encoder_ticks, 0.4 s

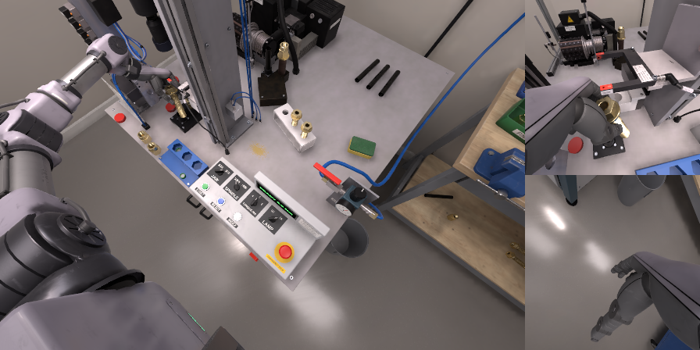R joints -29 11 63 0 -40 0, 7 -414 589, -67 -19 -71, 73 -5 -68, 96, tips 15 -12 123, 26 106 124, 5 106 125, -16 106 122, -40 102 103. L joints 2 72 70 105 -63 -12, 422 628 1014, -9 -48 -87, -99 -8 14, 15, tips 15 -30 124, 22 -61 125, 5 -61 125, -12 -43 55, -28 -40 51. Torso joints 547. Base. Head 40 68. Camera 204 36 1635, 29 24 -93, 64 -77 0
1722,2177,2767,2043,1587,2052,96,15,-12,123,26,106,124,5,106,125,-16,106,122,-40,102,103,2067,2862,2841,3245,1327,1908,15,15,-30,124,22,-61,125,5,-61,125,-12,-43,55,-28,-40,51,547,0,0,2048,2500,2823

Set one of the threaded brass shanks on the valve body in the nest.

1722,2177,2767,2043,1587,2052,96,15,-12,123,26,105,124,5,106,125,-16,106,122,-40,102,103,2150,2830,2816,3134,1343,1767,1,20,-65,108,21,-43,117,5,-41,114,-12,-43,55,-27,-40,51,547,0,0,2048,2498,2823
